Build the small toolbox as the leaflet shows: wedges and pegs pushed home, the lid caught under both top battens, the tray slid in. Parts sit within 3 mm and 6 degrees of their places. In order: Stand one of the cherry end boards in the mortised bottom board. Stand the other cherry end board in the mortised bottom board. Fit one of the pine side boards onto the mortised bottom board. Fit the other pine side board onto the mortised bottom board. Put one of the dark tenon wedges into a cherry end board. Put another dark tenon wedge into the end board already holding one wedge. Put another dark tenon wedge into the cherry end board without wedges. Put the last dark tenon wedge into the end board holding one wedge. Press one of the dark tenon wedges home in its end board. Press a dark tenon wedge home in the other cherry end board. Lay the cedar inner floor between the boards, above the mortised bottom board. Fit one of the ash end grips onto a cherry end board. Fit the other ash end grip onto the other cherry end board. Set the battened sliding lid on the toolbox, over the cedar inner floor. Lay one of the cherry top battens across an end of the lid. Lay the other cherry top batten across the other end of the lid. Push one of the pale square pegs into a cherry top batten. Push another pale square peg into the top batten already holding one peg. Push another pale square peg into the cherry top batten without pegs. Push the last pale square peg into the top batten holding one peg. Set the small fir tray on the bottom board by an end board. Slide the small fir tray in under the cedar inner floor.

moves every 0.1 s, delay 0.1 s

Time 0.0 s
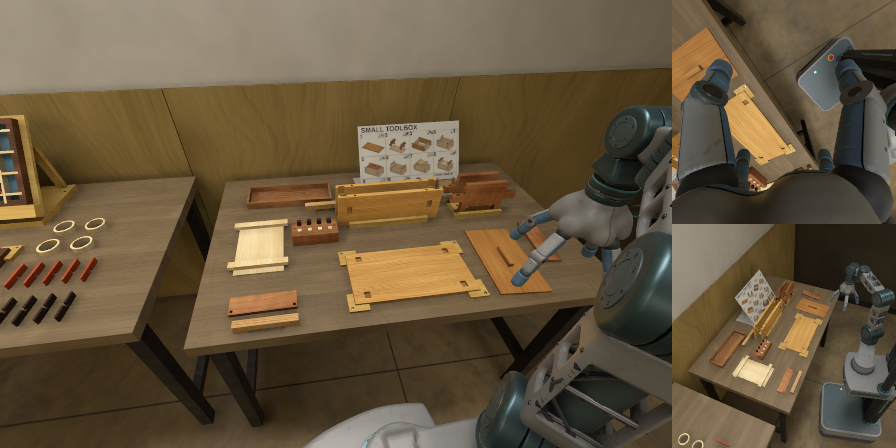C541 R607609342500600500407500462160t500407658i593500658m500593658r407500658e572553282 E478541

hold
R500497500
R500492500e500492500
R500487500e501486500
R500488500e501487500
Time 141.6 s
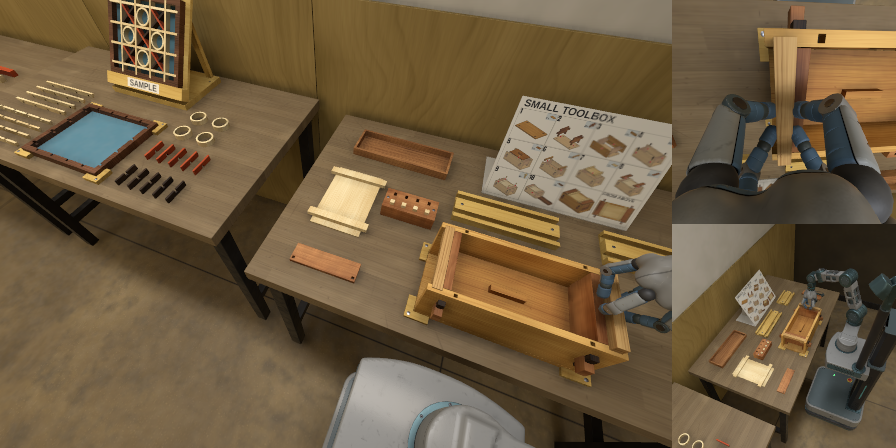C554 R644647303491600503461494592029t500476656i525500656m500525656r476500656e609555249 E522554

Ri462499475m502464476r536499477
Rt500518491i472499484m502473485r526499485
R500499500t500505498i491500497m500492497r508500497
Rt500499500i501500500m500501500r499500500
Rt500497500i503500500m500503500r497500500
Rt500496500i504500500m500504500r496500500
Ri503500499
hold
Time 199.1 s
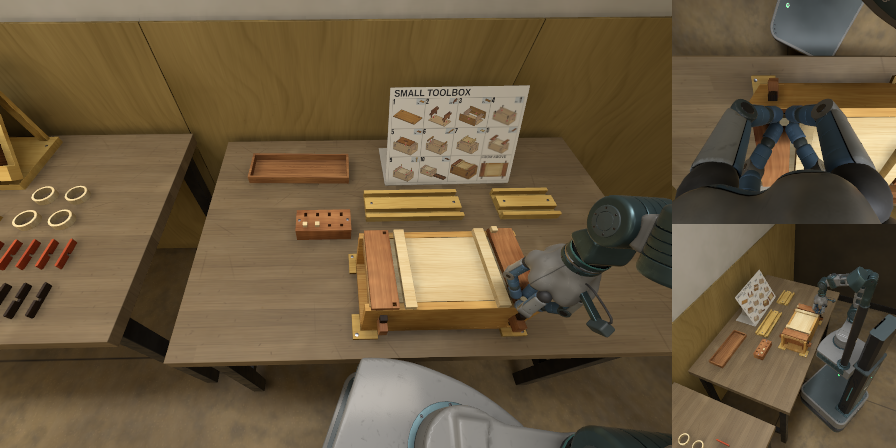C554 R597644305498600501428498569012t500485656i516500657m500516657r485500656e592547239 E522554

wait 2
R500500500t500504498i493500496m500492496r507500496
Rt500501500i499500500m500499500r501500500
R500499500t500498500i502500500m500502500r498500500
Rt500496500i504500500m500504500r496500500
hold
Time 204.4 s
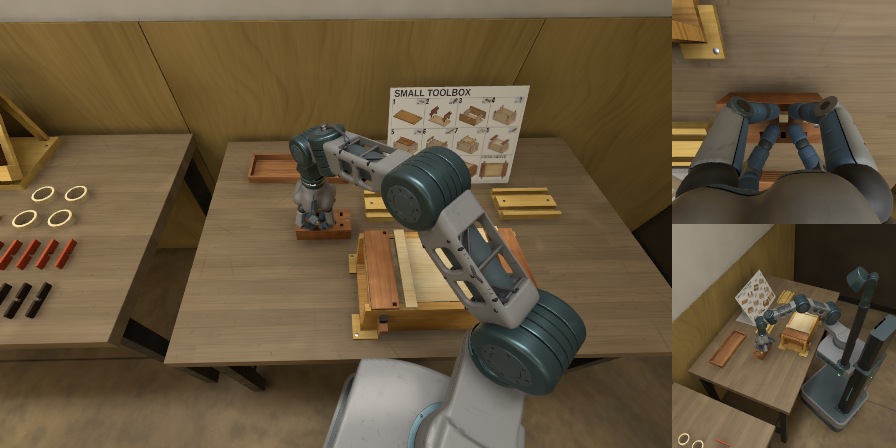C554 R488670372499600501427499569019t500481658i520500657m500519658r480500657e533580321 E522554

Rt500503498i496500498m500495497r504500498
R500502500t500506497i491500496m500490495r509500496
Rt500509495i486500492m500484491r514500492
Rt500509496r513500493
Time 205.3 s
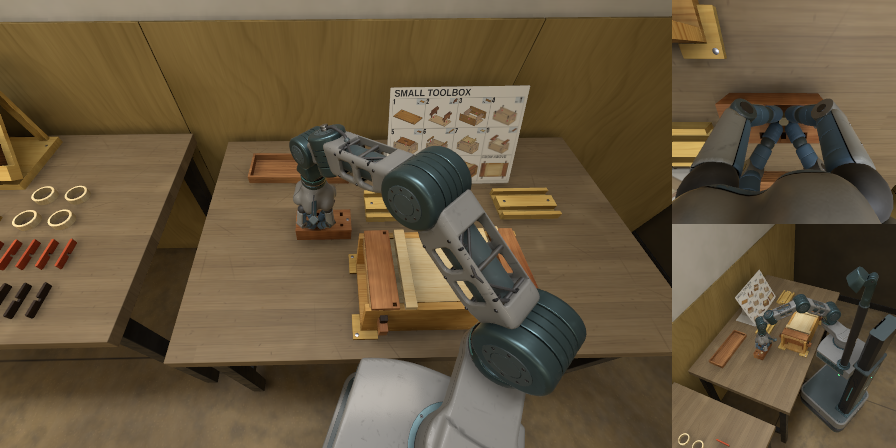C554 R488666372499600501427499569012t500484656i516500656m500515657r484500656e534578320 E522554

R504460494
R509458486
R515460476
R521467468
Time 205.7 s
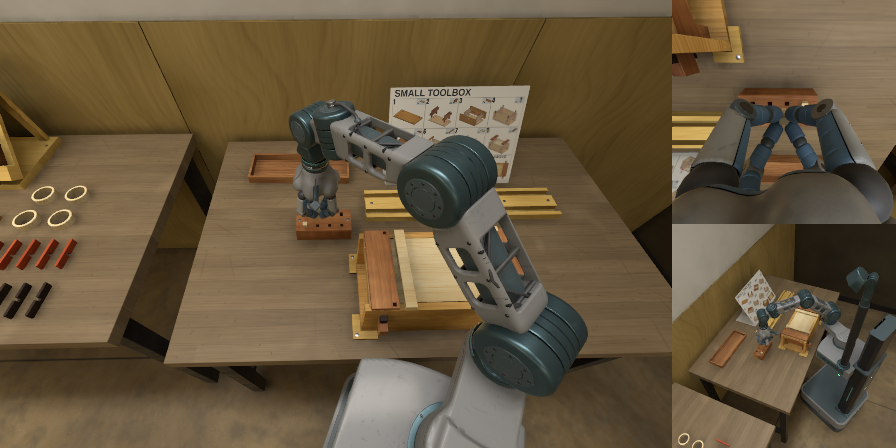C554 R492648366499600501427499569012t500484656i516500656m500515657r484500656e540569313 E522554

R524476461
R526483458
R527486457e531483466
R527486457
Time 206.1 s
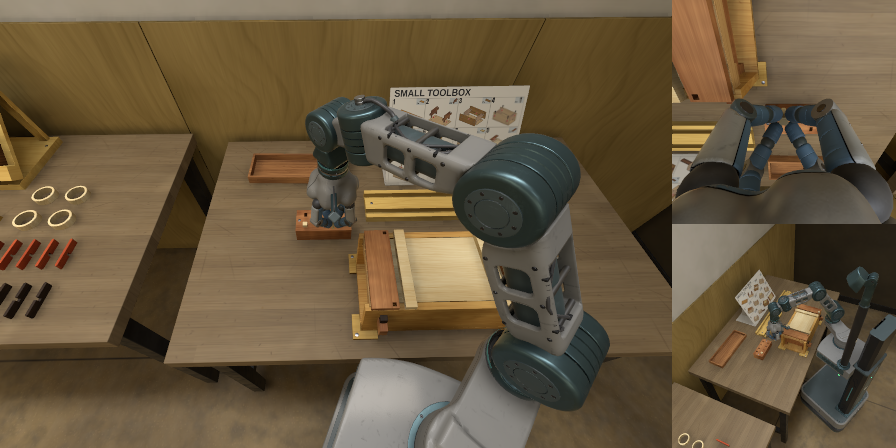C554 R503640349499600502427498569012t500484656i516500656m500515657r484500656e553559298 E522554

R527486457
R527486457498500499500
R527487457
R527487457
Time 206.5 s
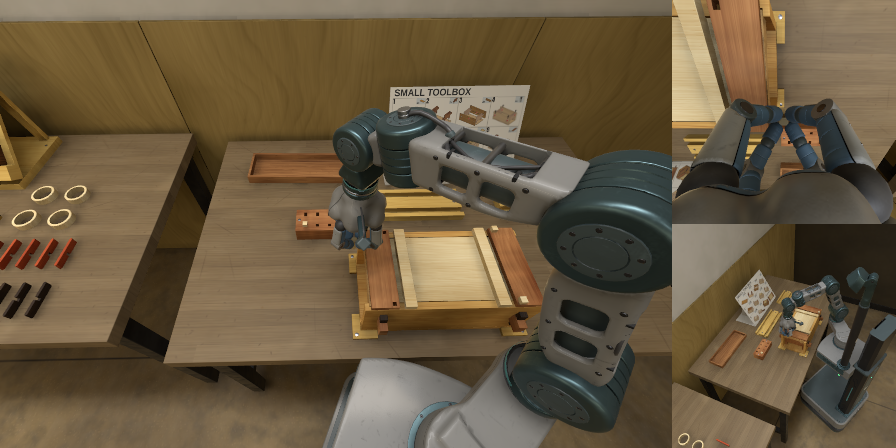C554 R514633331500600501427499569012t500484656i516500656m500515657r484500656e566551283 E522554

R527486456499500500500
R527486456
R527489458
R524500463
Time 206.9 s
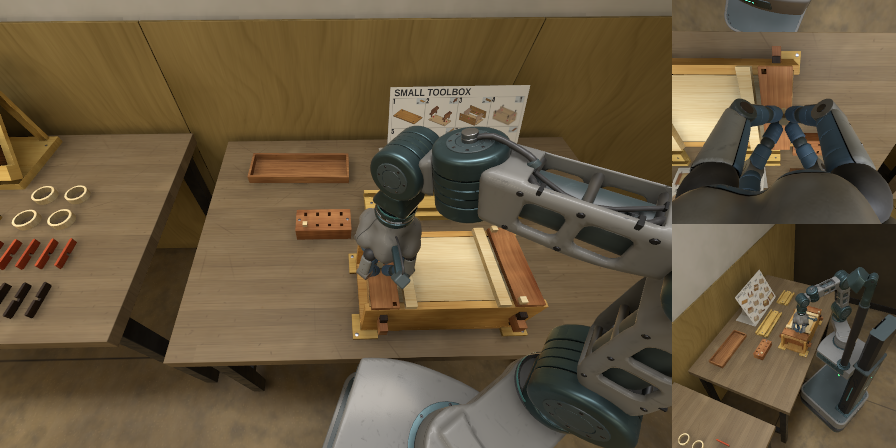C554 R526628312499600501427499569012t500484656i516500656m500515657r484500656e581548267 E522554

R519511469e517497476
R511517481
R505517492
R501511499
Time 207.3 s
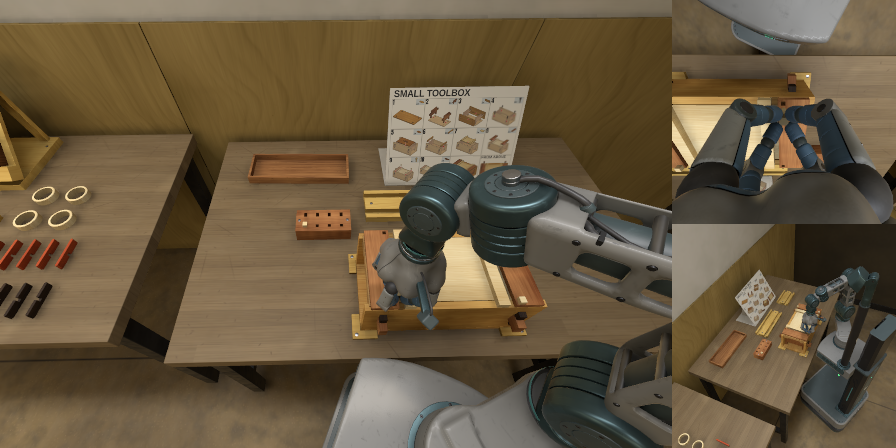C554 R532634303500600500427500569012t500484656i516500656m500515657r484500656e586547261 E522554

R500504500
hold
hold
hold
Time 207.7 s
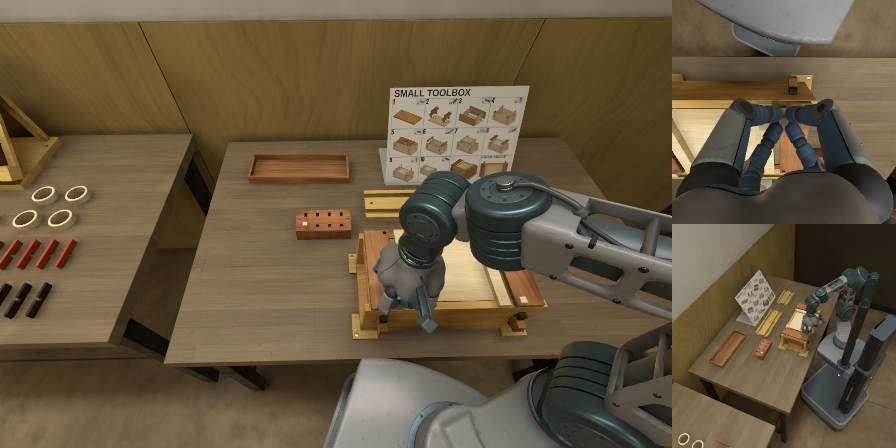C554 R532635303500600500427500569012t500484656i516500656m500515657r484500656e585547260 E522554

R500501500501500500500
R500503500
R500504500501500500500
R500504501
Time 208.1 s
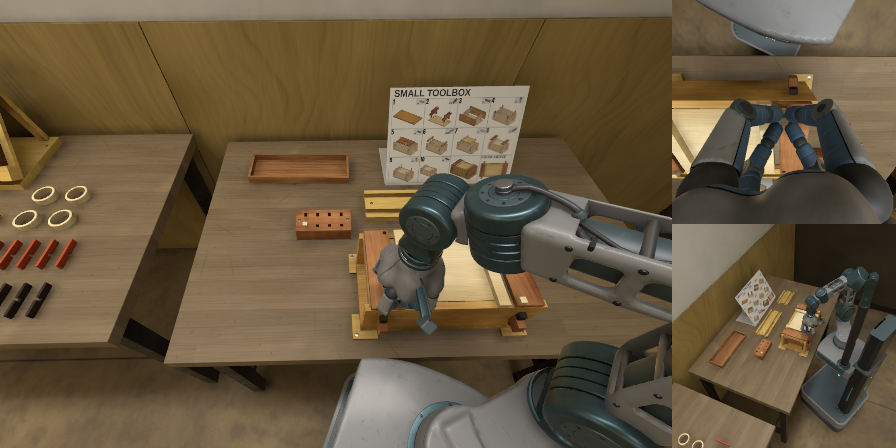C554 R532637303500600501427499569012t500484656i516500656m500515657r484500656e585547260 E522554

R500504500
R500505500
R500505500
R500505500
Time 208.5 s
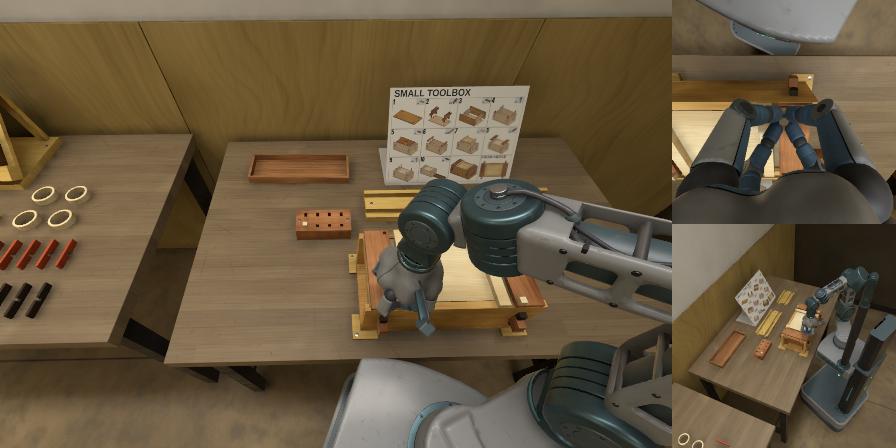C554 R532638303500600501427499569012t500484656i516500656m500515657r484500656e585547261 E522554

R500505500
R501505499
R501505500
R500505500
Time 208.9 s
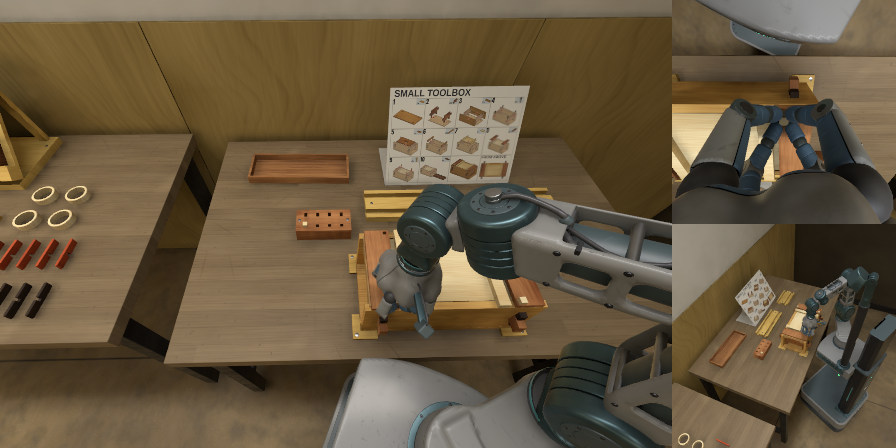C554 R532641303500600501427499569012t500484656i516500656m500515657r484500656e584547261 E522554

R500505500
R500505500
R500505500
R500505500
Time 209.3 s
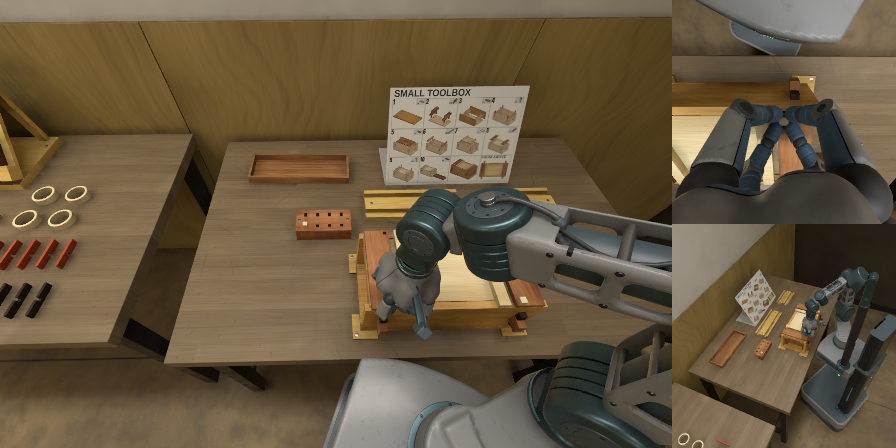C554 R532643303500600501427499569012t500484656i516500656m500515657r484500656e584547262 E522554

R500505500
R500504500
hold
hold
R500500500
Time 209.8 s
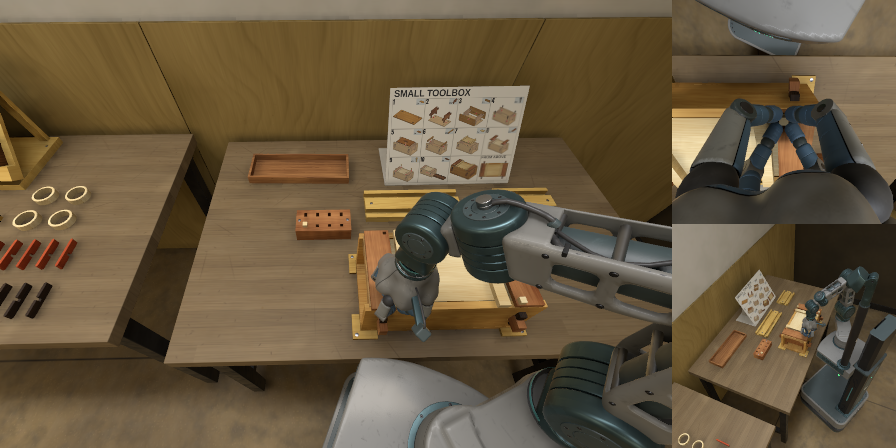C554 R532644303500600501427499569012t500484656i516500656m500515657r484500656e583547262 E522554

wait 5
Rt500504498i494500497m500493497r506500497
R500499500t500499500i499500500m500499500r501500500
Rt500498500i502500500m500502500r498500500
Rt500496500i504500500m500504500r496500500
hold
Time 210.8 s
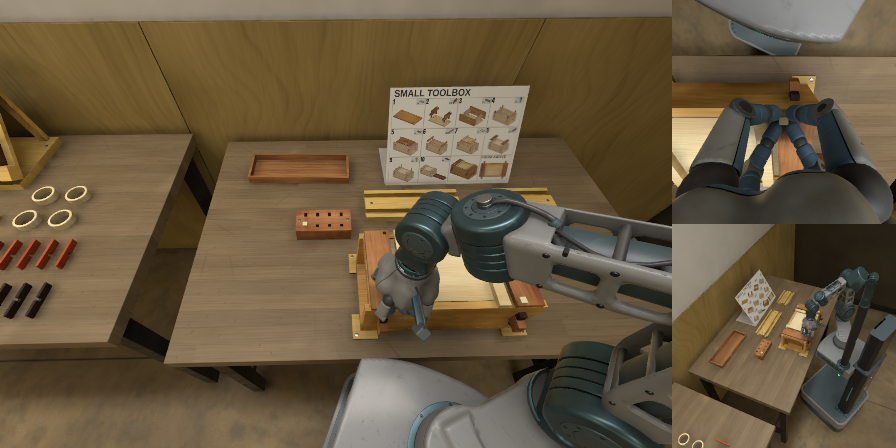C554 R532643303500600501427499569020t500480657i519500657m500519657r480500656e583548262 E522554

Rt500498500
Rt500499500i502500500m500503500
Rt500499500r498500500
Rt500498501i502500501r498500501
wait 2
R500489500m500501500
R498479503t500499500i502500500m500502500r499500500
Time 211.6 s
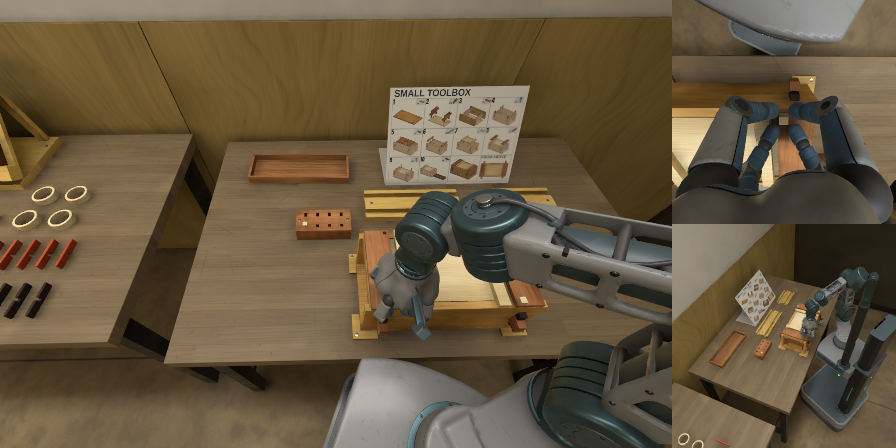C554 R532643303500600501427499569025t500478658i522500657m500522657r478500657e584547262 E522554

R488482516
R478492529
R471501538
R470506540
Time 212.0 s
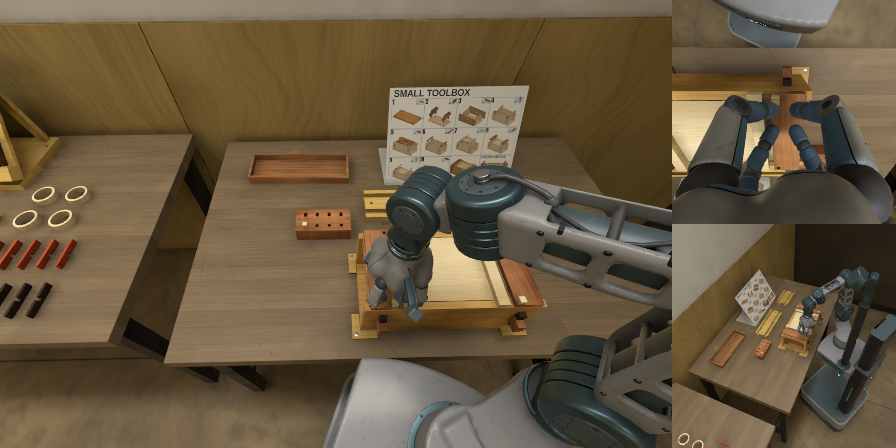C554 R524637314500600501427499569028t500477658i524500657m500523657r477500657e577548270 E522554

R470508540
R469509541
R469509541501501500500
R469509541
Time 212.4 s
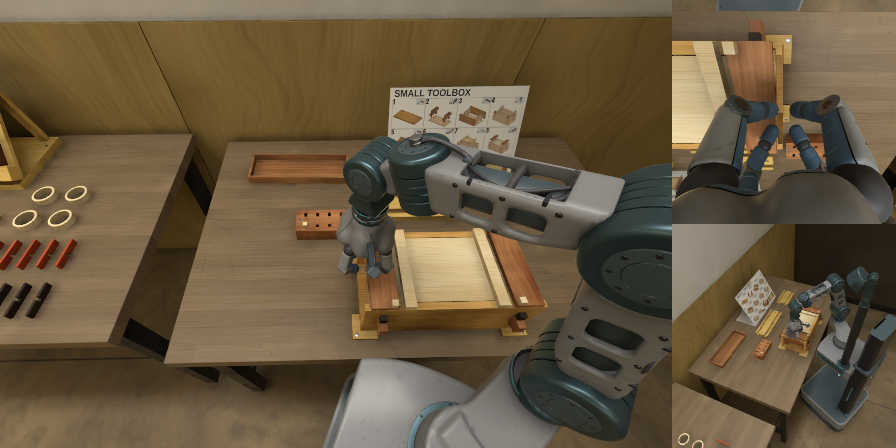C554 R512640329500600500428500569028t500477658i524500657m500524657r477500657e562553286 E522554

R469509540
R469509540
R469509541500500501500
R469509541e469523534
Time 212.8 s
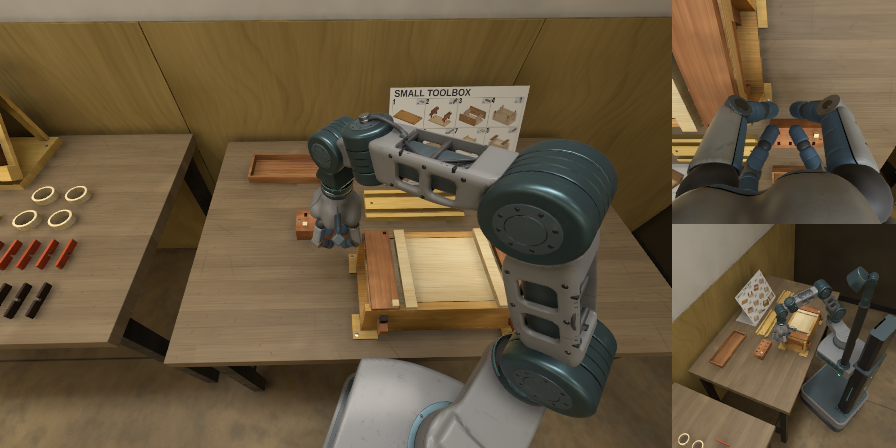C554 R499644346500600500428500569028t500477658i524500657m500524657r477500657e548560301 E522554

R470509540e469524532
R471511539e470524530
R473517535
R477524530
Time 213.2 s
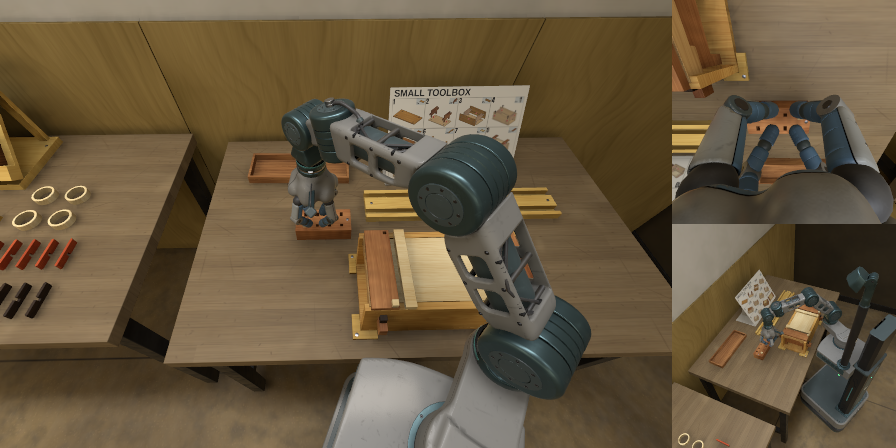C554 R485650365500600499428500569028t500477658i524500657m500524657r477500657e535571315 E522554

R483530522
R489533514
R495529507
R499521502
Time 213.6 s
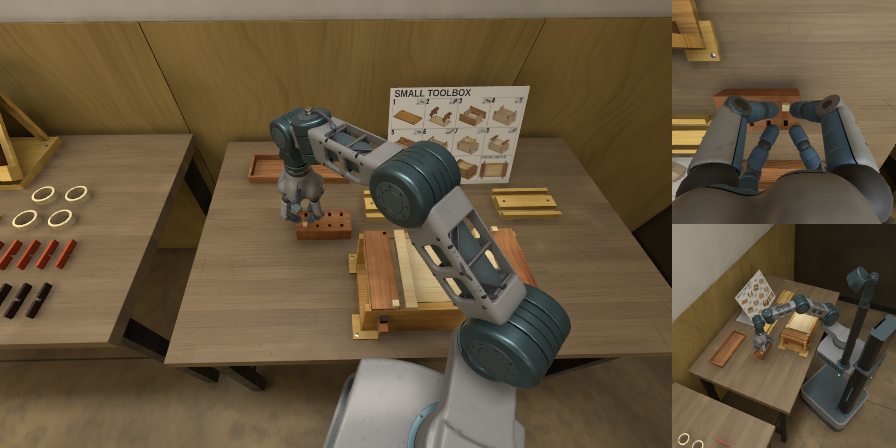C554 R480661372500600500428500569028t500477658i524500657m500524657r477500657e528579321 E522554

R501511500
hold
R500500500
hold
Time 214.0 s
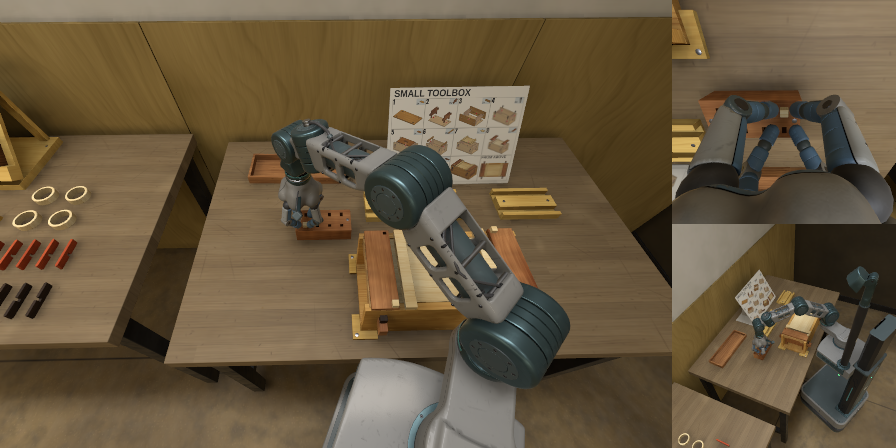C554 R479666372500600500428499569028t500477658i524500657m500524657r477500657e528580321 E522554

R500501500
R500506500
R500512499t500505500i495500500m500496500r505500500
R500513499
R500510500t500505500i495500500m500496500r505500500
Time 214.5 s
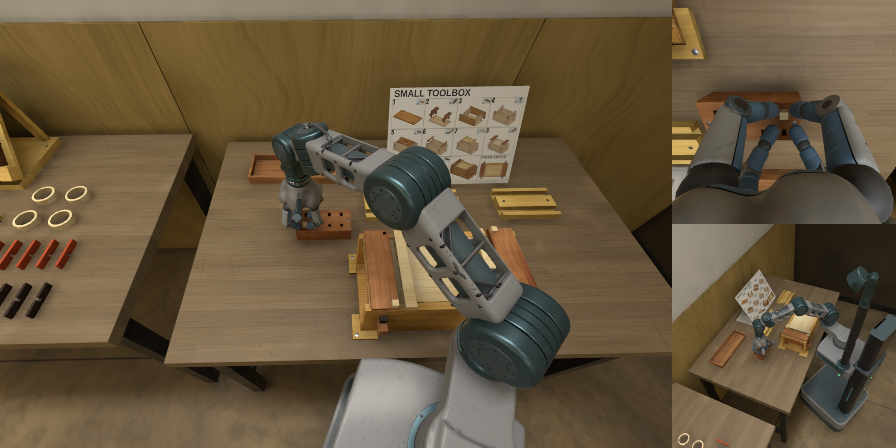C554 R479670372500600500428500569022t500480658i521500657m500521657r480500657e527582322 E522554

R500505500t500504500i495500500m500496500r505500500
R500502500t500503500m500496500
Rt500502499i497500499m500498499r503500499
Rt500505497i492500496m500493496r508500496
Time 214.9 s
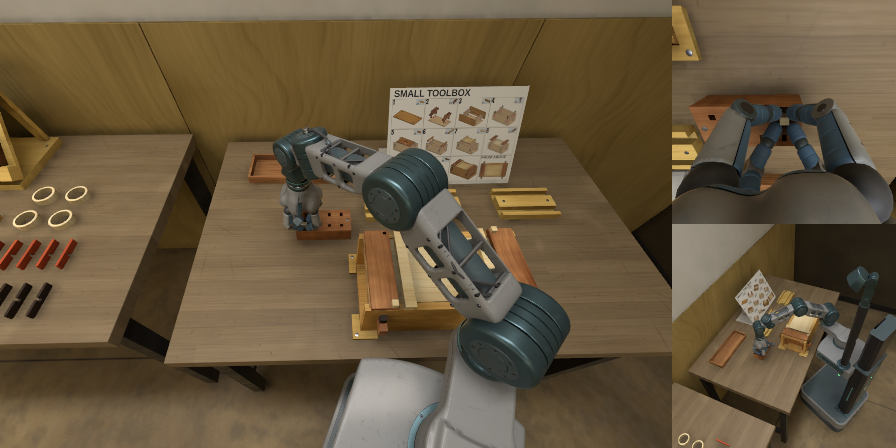C554 R479671372500600500428500569016t500483658i518500658m500518657r483500658e527582322 E522554

Rt500508496i487500493m500488494r513500493
Rt500508496i487500493m500488494r513500493
R500499500t500508496i487500493m500488494r513500493
R500488500i487500493
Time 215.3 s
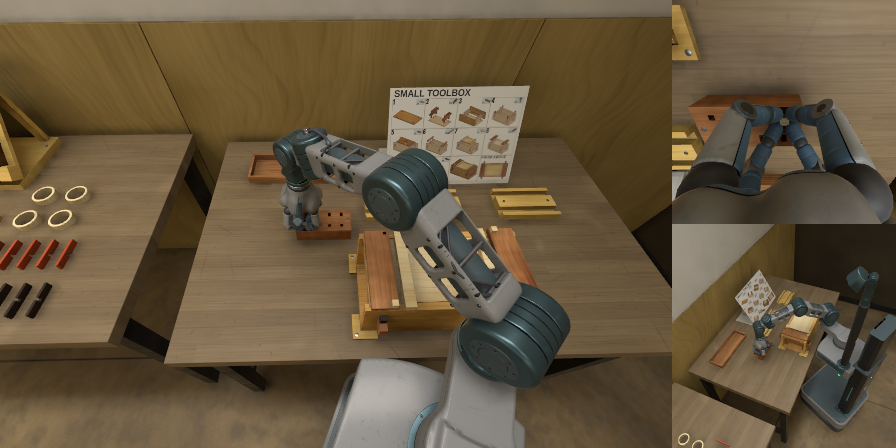C554 R479671372500600500428500569013t500485656i516500657m500517656r485500657e527582322 E522554

R501474500r513500493
R504461498
R508455496e512485491
R518455491e519480487
